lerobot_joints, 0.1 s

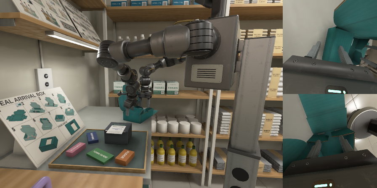R joints 86 19 -112 78 -66 1 54, 569 -185 74, 0 0 -100, -99 -11 0, 60. L joints 86 13 -117 96 -41 -24 -4, 552 29 83, 35 -29 -89, 10 -93 34, 59. Torso joints 866. Base. Camera -81 819 396, 55 -81 -18, -83 -56 1
{"right_j1.pos": 85.7, "right_j2.pos": 18.7, "right_j3.pos": -112.3, "right_j4.pos": 77.8, "right_j5.pos": -65.7, "right_j6.pos": 1.0, "right_j7.pos": 53.9, "right_grip.pos": 54, "left_j1.pos": 85.5, "left_j2.pos": 13.2, "left_j3.pos": -116.7, "left_j4.pos": 96.1, "left_j5.pos": -41.5, "left_j6.pos": -24.5, "left_j7.pos": -4.5, "left_grip.pos": 54, "t1.pos": 865.6, "forward.pos": 0.0, "left.pos": 0.0, "turn_left.pos": 0.0}

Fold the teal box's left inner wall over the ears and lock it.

{"right_j1.pos": 84.5, "right_j2.pos": 18.4, "right_j3.pos": -113.0, "right_j4.pos": 75.9, "right_j5.pos": -64.9, "right_j6.pos": 1.4, "right_j7.pos": 52.6, "right_grip.pos": 57, "left_j1.pos": 84.0, "left_j2.pos": 9.0, "left_j3.pos": -117.1, "left_j4.pos": 91.5, "left_j5.pos": -41.5, "left_j6.pos": -26.0, "left_j7.pos": -4.3, "left_grip.pos": 54, "t1.pos": 864.3, "forward.pos": 0.0, "left.pos": 0.0, "turn_left.pos": 0.0}
